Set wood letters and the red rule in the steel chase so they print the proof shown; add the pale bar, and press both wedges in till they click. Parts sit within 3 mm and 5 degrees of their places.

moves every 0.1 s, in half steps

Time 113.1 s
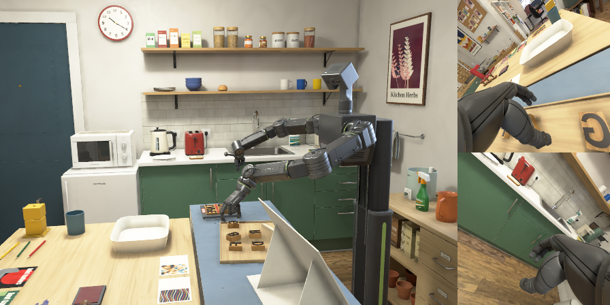C509 R512622860502599514511486598038t513514604i520564605m505564605r491534555l482533550e579552819 L499627633499600499583501555061t512498604i520424605m505425605r491466555l482467550e582565608

L517522379501478496500e529500467
L513516421e516502482
L508508459500492500500
L503502486
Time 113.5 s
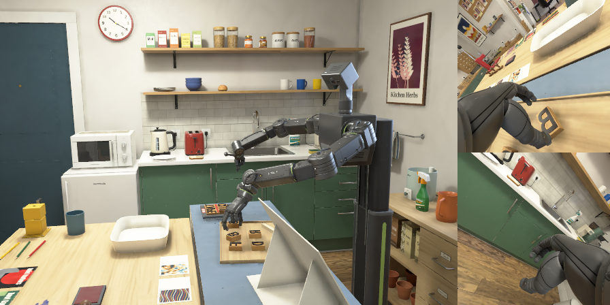C509 R512622860502599514511486598038t513514604i520564605m505564605r491534555l482533550e578552819 L501630620500600500579500562061t512498604i520424605m505425605r491466555l482467550e586565603

hold
hold
hold
L504520499
L506538500
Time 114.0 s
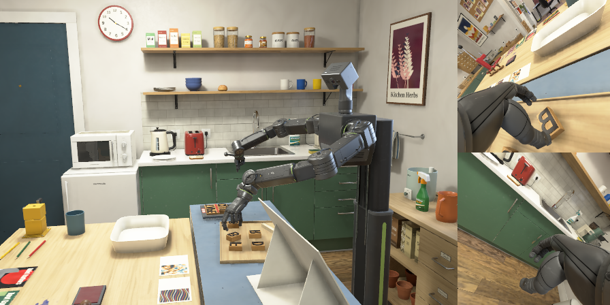C509 R512622860502599514511486598038t513514604i520564605m505564605r491534555l482533550e578552819 L501630620500600500578500562061t512498604i520424605m505425605r491466555l482467550e586565604

L506550500
L506546500
L504532499
L504516499500500500500
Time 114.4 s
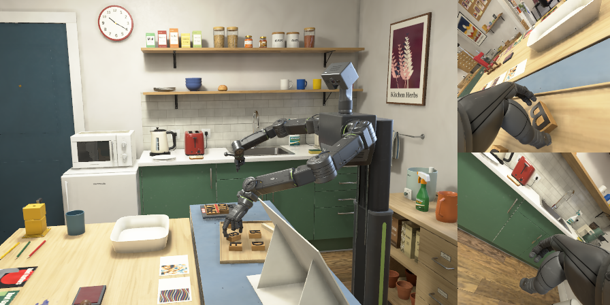C509 R512622860502599514511486598038t513514604i520564605m505564605r491534555l482533550e578552819 L501638620500600500578500562061t512498604i520424605m505425605r491466555l482467550e586569606

hold
hold
hold
L501500499t500497500i500502500m500503500
Lt500491500i500508500m500505500
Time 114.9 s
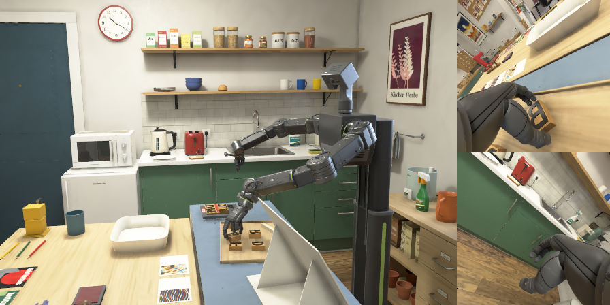C509 R512622860502599514511486598038t513514604i520564605m505564605r491534555l482533550e578552819 L501639620500600500578500562058t512496604i520425605m505426605r491466555l482467550e586569606

Lt500490500i500510500m500505500
Lt500495500i500505500m500505500
Lt500501500i500499500m500505500
Lt501497500i500502500m500501500
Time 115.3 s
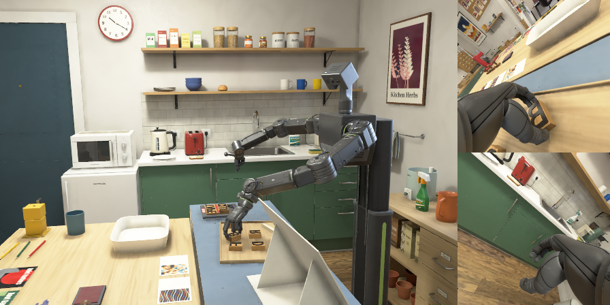C509 R512622860502599514511486598038t513514604i520564605m505564605r491534555l482533550e578552819 L501639620500600500578500562049t512492605i520431605m505431605r491466555l482467550e586569606

L504492499t501487498i499507499m500504499r500500498l500500499
L504482499t502477497i499511499m500508499l500500498
L503462497t501477496i499511499m500510498r500500497
L501446504500502500500t501476495i499513498m499512497l501500498
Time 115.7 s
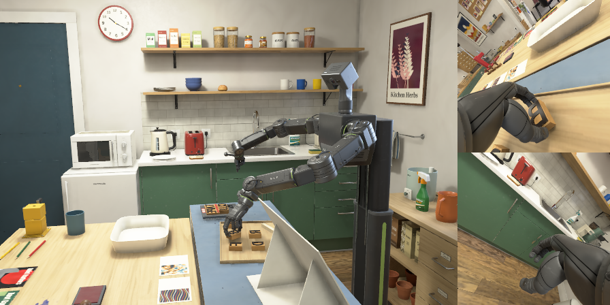C509 R512622860502599514511486598038t513514604i520564605m505564605r491534555l482533550e578552819 L501635620500600500578500562045t513489604i520431605m506431605r491466553l482467548e587568605

L499440531501508501500i499514498r500500498l501499498e492472494
L496444565501514501500r500500498
L495456607504522501500r500500498l500500498
L492466638504528501500
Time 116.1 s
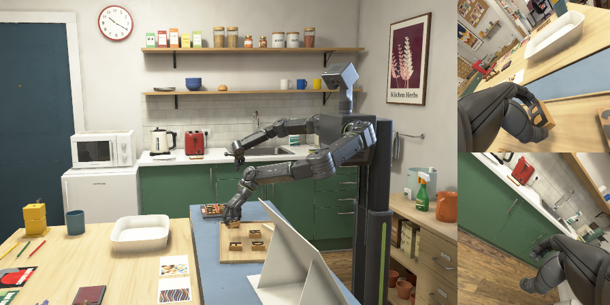C509 R512622860502599514511486598038t513514604i520564605m505564605r491534555l482533550e579552819 L500627631499600501583500555045t512489604i520432605m505432605r492466551l482467546e585565605

L491478658506534503500r500500498l500500498e458502554
L490488668506536503500e455504566
L491498670508536503500e455508574
L491506670508536503500r500499498l500499499e456514584
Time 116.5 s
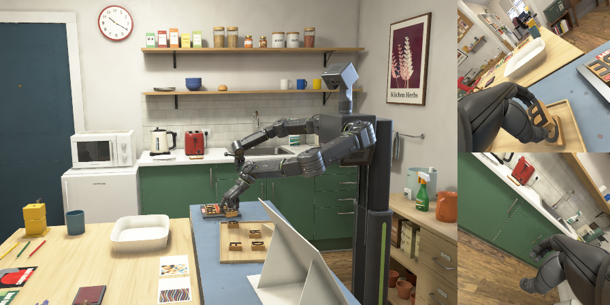C509 R512622860502599514511486598038t513514604i520564605m505564605r491534555l482533550e579552819 L498625659498600504592500538045t512489604i520432605m505432605r492466549l482466544e578565614

L491514667508536503500e459520593
L491520664507536502500e463520600
L493522646507532502500
L495520622506526503500
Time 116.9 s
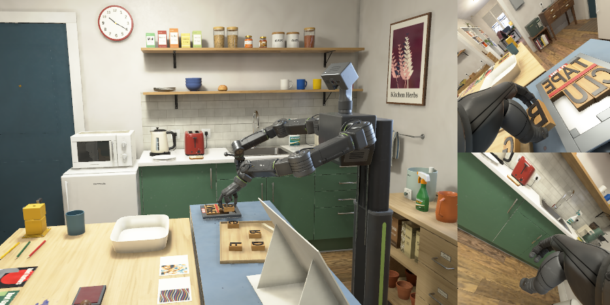C509 R512622860502599514511486598038t513514604i520564605m505564605r491534555l482533550e579552819 L496629685499600508598499520045t512489604i520432605m505432605r492466548l482465543e572568629

L497514578
hold
L501502510501502501500
hold
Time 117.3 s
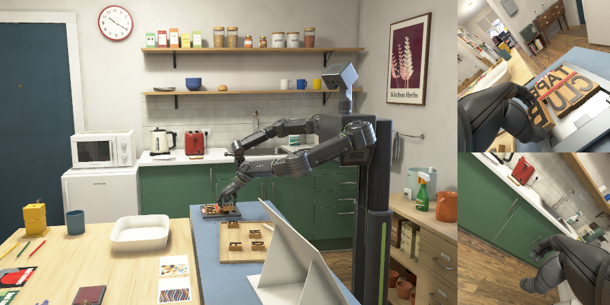C509 R512622860502599514511486598038t513514604i520564605m505564605r491534555l482533550e579552819 L496630692499600509599500515045t512489604i520432605m505432605r492466548l482465543e570570636

hold
hold
L503508500
L503518500503498500500
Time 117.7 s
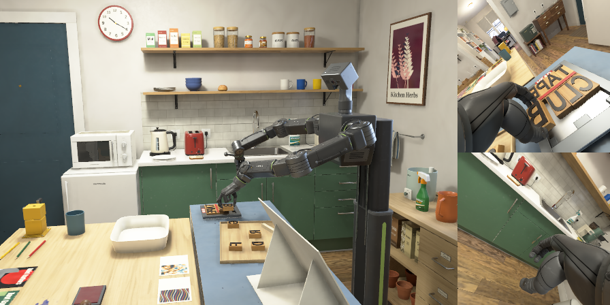C509 R512622860502599514511486598038t513514604i520564605m505564605r491534555l482533550e579552819 L495631692499600509599500515045t512489604i520432605m505432605r492466548l482465543e570570636

L503522500
L504518501
L503510506
L501504513
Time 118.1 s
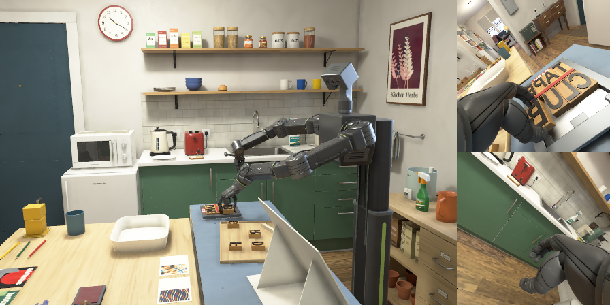C509 R512622860502599514511486598038t513514604i520564605m505564605r491534555l482533550e579552819 L496634693499599511599500516045t512489604i520432605m505432605r492466548l482465543e571572638

hold
L501500507
L501502501
L503506500
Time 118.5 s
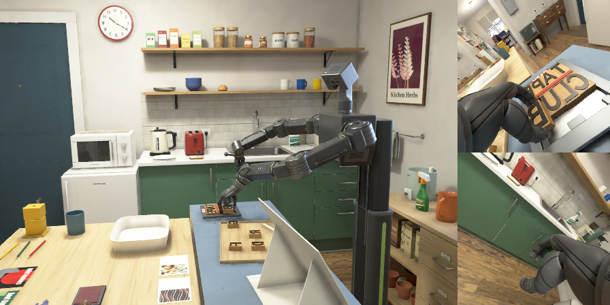C509 R512622860502599514511486598038t513514604i520564605m505564605r491534555l482533550e579552819 L495634694499599510599500516045t512489604i520432605m505432605r492466548l482465543e571572639

L503508500493500498500
L503510500486500497500
L501512501483500497500
L503512500484500498500
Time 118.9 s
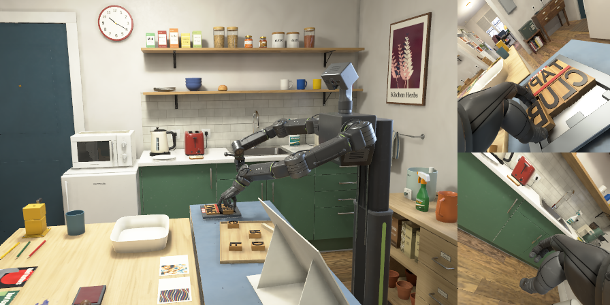C509 R512622860502599514511486598038t513514604i520564605m505564605r491534555l482533550e579552819 L495636694500600504599499516045t512489604i520432605m505432605r492466548l482465543e570573642

L503510500
hold
hold
hold
hold
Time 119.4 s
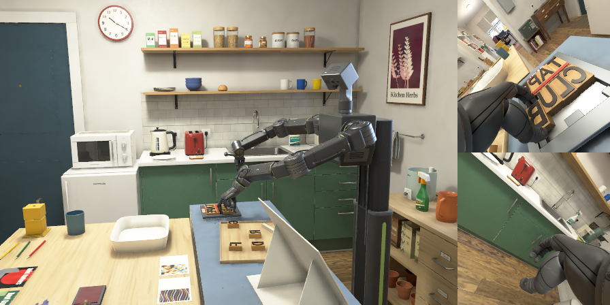C509 R512622860502599514511486598038t513514604i520564605m505564605r491534555l482533550e579552819 L495637695500600501599500516045t512489604i520432605m505432605r492465548l482465543e570573644

L504498499t501488498i500507499m500505499r500499500
Lt500499500i500501500m500501500r500500499
L507496499t500501500i500499500m500499500r500501500
L507494499500500503500t500501500i500498500m500498500r500501500
L509488497498502516500t500501500i500497500m500498500e500496486
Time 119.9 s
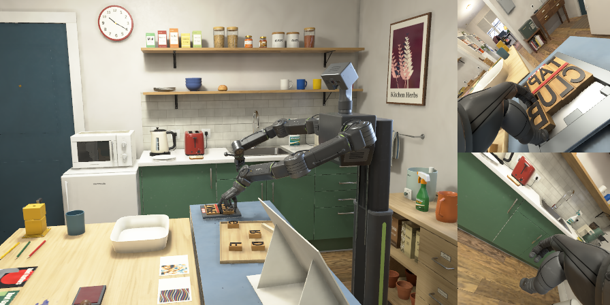C509 R512622860502599514511486598038t513514604i520564605m505564605r491534555l482533550e579552819 L496637695499600501599501516049t511492604i520430605m505430605r492466548l482465543e570573644

L509482497495502530500t500502500i500497500m500497500e502498479
L506484497494502534500t500503500i500497500m500497500
L503490497494502531500t501503500i500499500m500499500r500500503l500501503
L492498497497500520500r500501503
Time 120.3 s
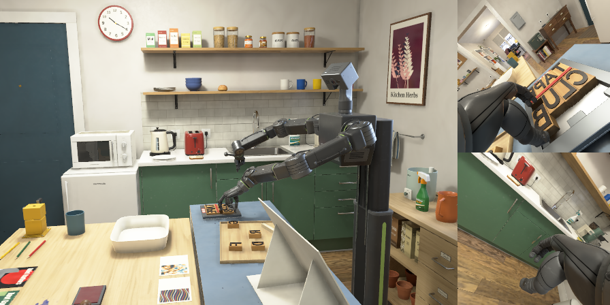C509 R512622860502599514511486598038t513514604i520564605m505564605r491534555l482533550e579552819 L496635694482598497597518514054t512494604i520427605m505427605r492466549l482466545e571573640

L482500495t501500500r500500505
L476502495r500500504l501501503
L479502495
L487500496
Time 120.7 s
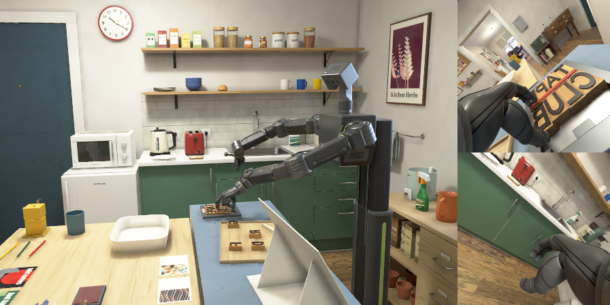C509 R512622860502599514511486598038t513514604i520564605m505564605r491534555l482533550e579552819 L492636694480598497597520514054t512495604i520428605m505428605r492466554l482467548e571574642

Lr500500501l500500501
L500498497
L501498499
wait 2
L507490499501500496500t500493500i500506500m500505500r500500501l500500501
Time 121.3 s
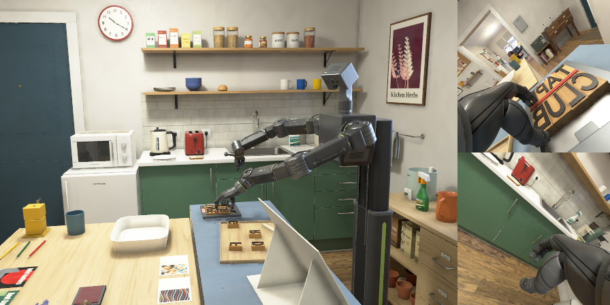C509 R512622860502599514511486598038t513514604i520564605m505564605r491534555l482533550e579552819 L491636694480598497597520514054t512495604i520428605m505428605r492467554l482467549e571574643

L513478499502500490500t500488500i500511500m500511500
L513464499503500486500t500488500i500512500m500512500
L513456496503500483500t500497500i500501500m500501500
L527454474502498484500t501491499i500504499m500503499r500499499l500500499e495468463
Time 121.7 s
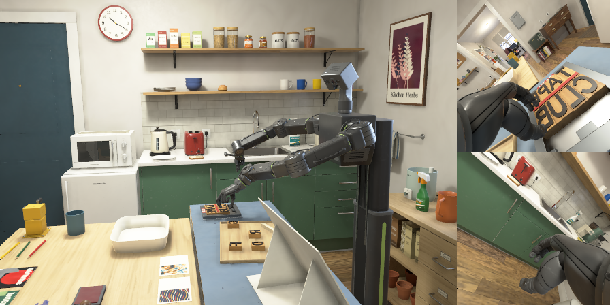C509 R512622860502599514511486598038t513514604i520564605m505564605r491534555l482533550e579552819 L493631694486599498598514515033t512484604i520438605m505438605r492467555l482467550e570571641

L546454447502494490500t500501500i500503500m500502500r500499500l501500500e504470432
L572462414502490493500t500497500m500504500e522474396
L591470387502486493500t500496500i500502500
L604480372502482493500t501485497i499506499m500506499r500500498l500500498
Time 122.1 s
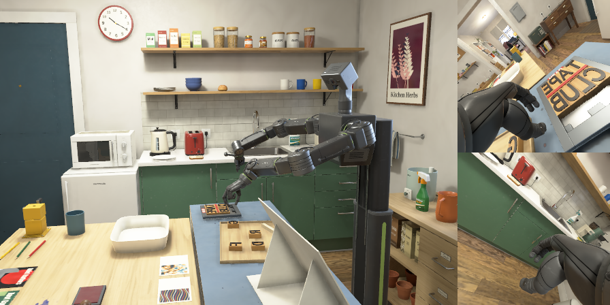C509 R512622860502599514511486598038t513514604i520564605m505564605r491534555l482533550e579552819 L502625683491600499598509519027t513480604i520441605m505440605r492466555l483467550e573567626

L609488368502482493500t500499500i500501500m500501500r500501500l499500500
L612498368500482492500t500504501i500499501l500500501e576490380
L610504366500482492500e586486384
L613512366500482492500i500498500e594484393
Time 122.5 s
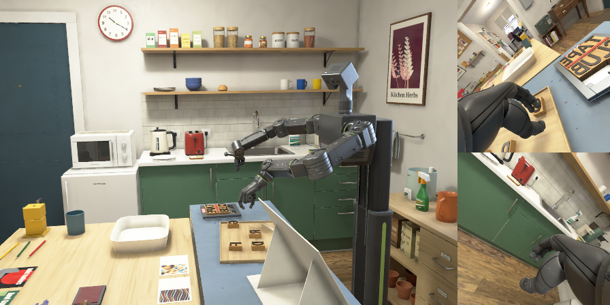C509 R512622860502599514511486598038t513514604i520564605m505564605r491534555l482533550e578552819 L519624662494600499596506529025t513479604i520442606m505442605r492467555l482467550e585565606

L612518365502482493500e605486399
L613526366502482493500e614484408
L610532369502482493500e618484417
L599532383502484493500e609482434
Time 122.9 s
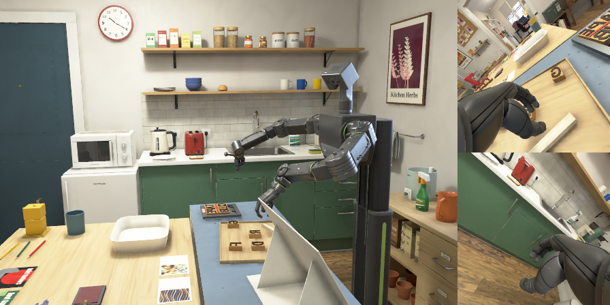C509 R512622860502599514511486598038t513514604i520564605m505564605r491534555l482533550e578552819 L537627641497600499592503538026t513480605i520441605m505442605r492467555l482467550e603563590

L583528401502486493500
L555518436
L529510467
hold
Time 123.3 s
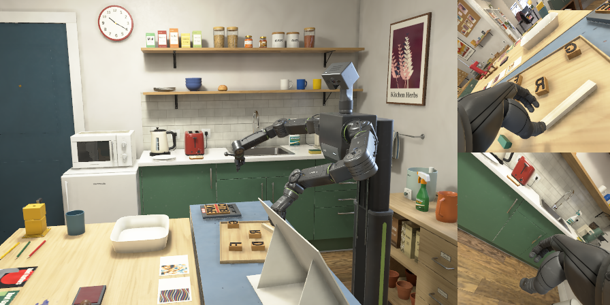C509 R512622860502599514511486598038t513514604i520564605m505564605r491534555l482533550e578552819 L547631628500600500590500543026t513480605i520441605m505442605r492467555l482467550e615561583

hold
hold
hold
L501520499
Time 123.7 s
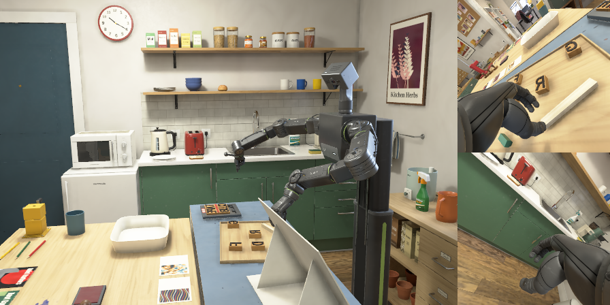C509 R512622860502599514511486598038t513514604i520564605m505564605r491534555l482533550e578552819 L548631628500600500590500544026t513480605i520441605m505442605r492467555l482467550e615561583

L501538499
L500550500
L500546500
L503530500
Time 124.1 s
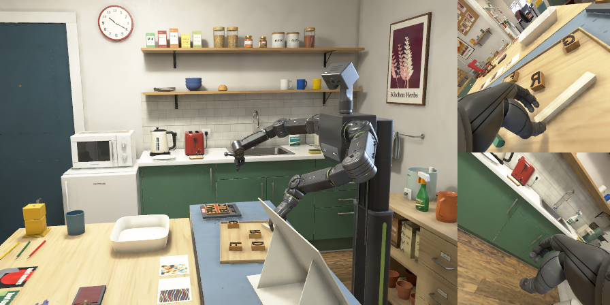C509 R512622860502599514511486598038t513514604i520564605m505564605r491534555l482533550e578552819 L547638628501600500590499544026t513480605i520441605m505442605r492467555l482467550e614564585

hold
L504504499
hold
hold
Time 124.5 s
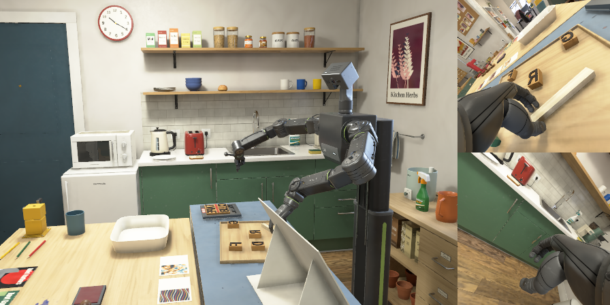C509 R512622860502599514511486598038t513514604i520564605m505564605r491534555l482533550e578552819 L548640628500600500590500544026t513480605i520441605m505442605r492467555l482467550e614565585

L501502499501498501500t500496500i500502500m500502500
Lt500494500i500508500m500507500
L501502499i500510500m500509500
Lt500495500i500505500m500504500
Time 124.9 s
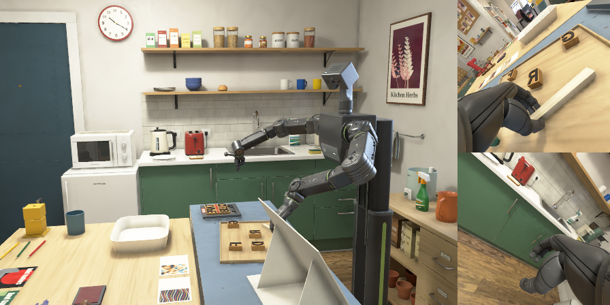C509 R512622860502599514511486598038t513514604i520564605m505564605r491534555l482533550e578552819 L547640628500600500590500544014t513475605i520448606m505448605r492467555l482467550e614565585

Lt500495500i500504500m500504500
L503498500t500492498i500503499m500502499l500500499
L503492500t501484494i499508497m500506497r500500498l500500498
L501482499t502478490i498511495m500509495
L501462499t502479491r500500497l501500498
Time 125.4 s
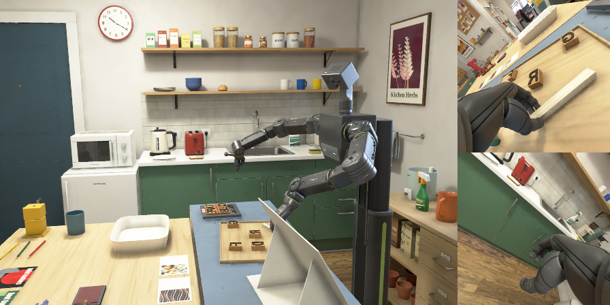C509 R512622860502599514511486598038t513514604i520564605m505564605r491534555l482533550e578552819 L548639628500600500590500544011t513473604i520449605m505449605r492467554l482467549e614565585

L499446504t502479492i498512496m499511496l501500498
L485438525497504500500r500500498e477480502
L466442552496508499500r500500498l500500498e446486519
L442452584494512497500
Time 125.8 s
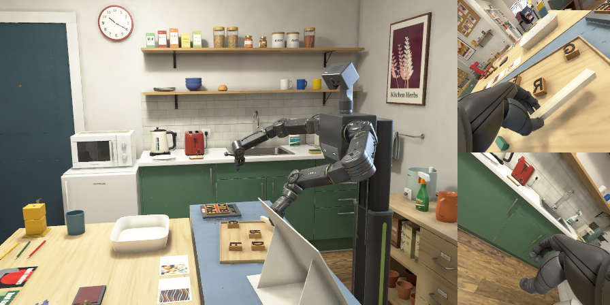C509 R512622860502599514511486598038t513514604i520564605m505564605r491534555l482533550e578552819 L545630631500600499590500543011t513473604i520450605m504450605r492467551l483467546e612562585

L424460609493514496500t503478491r500500498l500500498e383500566
L414468624493518496500e361476586
L411474630492518497500e354450605
L410480631490518498500r499499498l500499499e356426622
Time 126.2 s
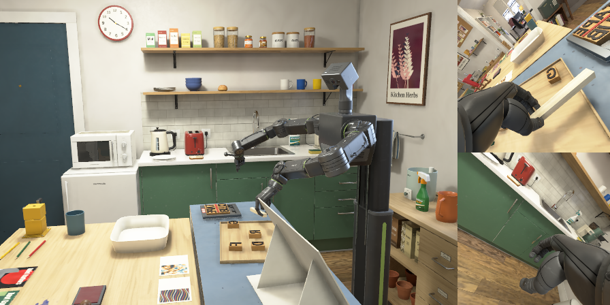C509 R512622860502599514511486598038t513514604i520564605m505564605r491534555l482533550e578552819 L532625650503600495594499535011t513473604i520450605m504450605r492467549l483467545e591559597

L411486630490518498500e373428633
L410492628492518500500e395456639
L410498628492518500500e419486638
L411506630492518500500m500510495r500499499l500499499e435512646
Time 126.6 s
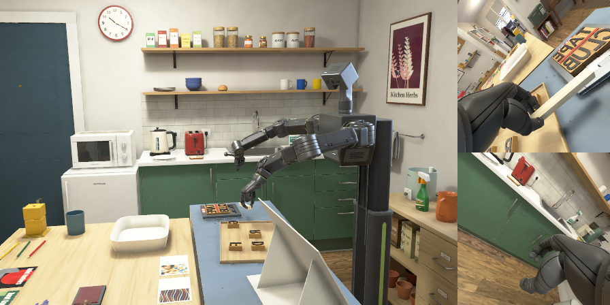C509 R512622860502599514511486598038t513514604i520564605m505564605r491534555l482533550e579552819 L517624671503599489597500525011t513473604i520450605m504450605r491466548l482466544e572551619

L414512627492518500500e452524643
L424514614494516500500e465528636
L437514594496514501500
L461508560
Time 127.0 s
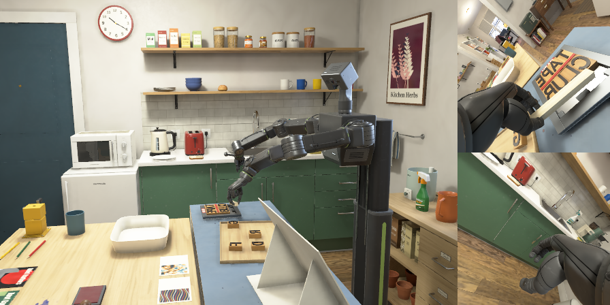C509 R512622860502599514511486598038t513514604i520564605m505564605r491534555l482533550e579552819 L503626690503599484599499517011t513473604i520450605m505450605r492465547l482465543e565554641

hold
hold
hold
L503500497
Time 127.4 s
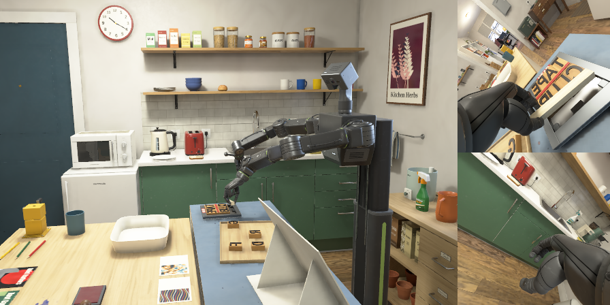C509 R512622860502599514511486598038t513514604i520564605m505564605r491534555l482533550e579552819 L501627693502599484599500515011t513473604i520450605m505450605r492465547l482465543e565555645

hold
L501508499501502501500
L503522497507504504500
L500530494510506504500
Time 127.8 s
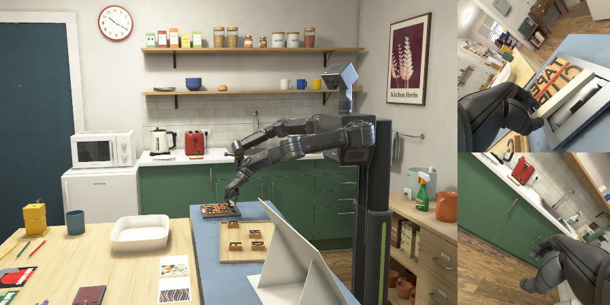C509 R512622860502599514511486598038t513514604i520564605m505564605r491534555l482533550e579552819 L501628694501599485599501514011t513473604i520450605m505450605r492465547l482465543e565556645

L496524493
L493516496
L496512499t502479492r500499500
L500514500
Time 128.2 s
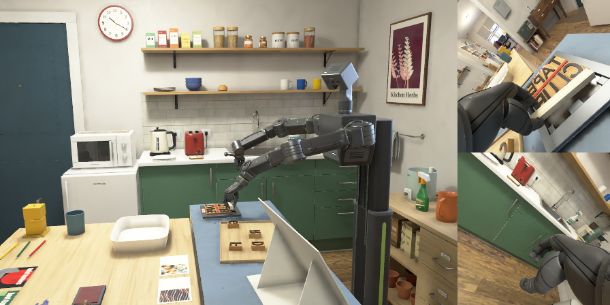C509 R512622860502599514511486598038t513514604i520564605m505564605r491534555l482533550e579552819 L499632693500599488599501512011t513473604i520450605m505450605r492465547l482465543e566559644

L506514500
L506510497
hold
hold
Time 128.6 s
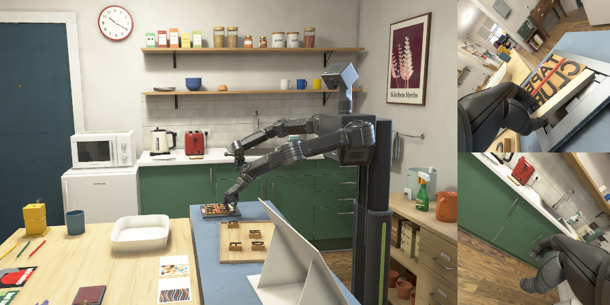C509 R512622860502599514511486598038t513514604i520564605m505564605r491534555l482533550e579552819 L500634693500599488599501512011t513473604i520450605m505450605r492464547l482465543e566560645

hold
hold
Lt501489497i499506498m500505498
L503496500t499500500i500501500m500501500
Lt500501500i500499500m500499500
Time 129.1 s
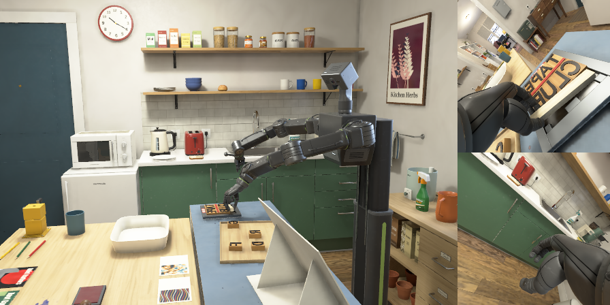C509 R512622860502599514511486598038t513514604i520564605m505564605r491534555l482533550e579552819 L500634693500599488599502512012t513474605i520450606m505450605r492464547l482465543e566560645

L504496496t500501500i500498500m500498500
L507496482501496499500t500501500i500497500m500497500
L511496465503494497500t500502500i500497500m500497500
L518502449510494499500t500504500i500495500m500495500r500500502l500500501e508494448
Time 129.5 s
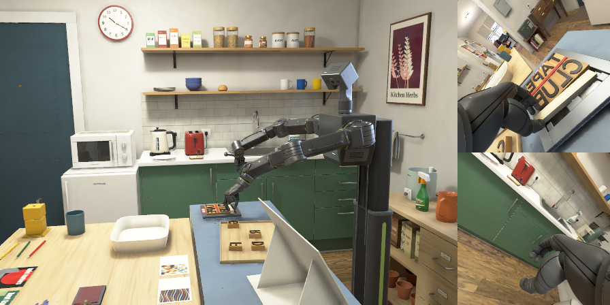C509 R512622860502599514511486598038t513514604i520564605m505564605r491534555l482533550e579552819 L500633691501599489599501513017t513476605i520446606m505447605r492464547l482465543e566560643

L525508443517498500500t500503500r500501503l500502505e514496428
L536514460518500502500r500502504l500501503
L543516484516500502500r500501505
L534512506l501501502
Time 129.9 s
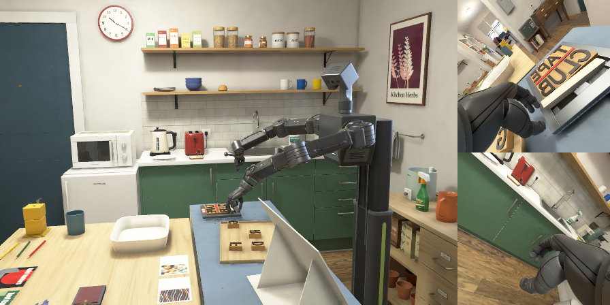C509 R512622860502599514511486598038t513514604i520564605m505564605r491534555l482533550e579552819 L505635685500600498599501514024t513479605i520443606m505443605r492466552l481466546e568560632

L517508517506500500500r500500503l501501503
L500502520
L491500517r500500502
L493498510r500500501l500500501
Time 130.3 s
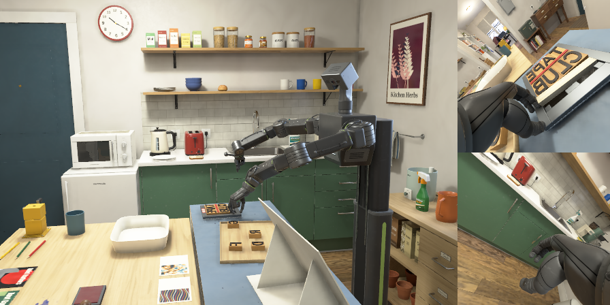C509 R512622860502599514511486598038t513514604i520564605m505564605r491534555l482533550e579552819 L506636688500600500599500514024t513479605i520443606m505443605r492466555l482467549e568561633

hold
L502496490
L505494482
L503494480
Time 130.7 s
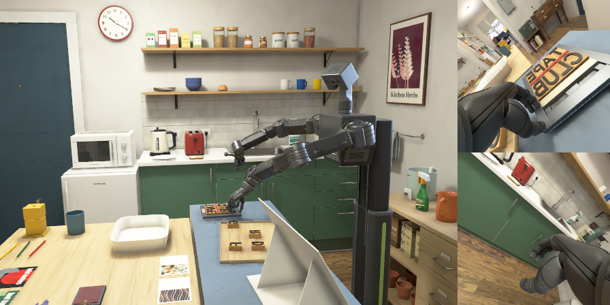C509 R512622860502599514511486598038t513514604i520564605m505564605r491534555l482533550e579552819 L505636688500600500599500514024t513479605i520443606m505443605r492466555l482467550e568561633

L504496487
hold
hold
hold
L503478497
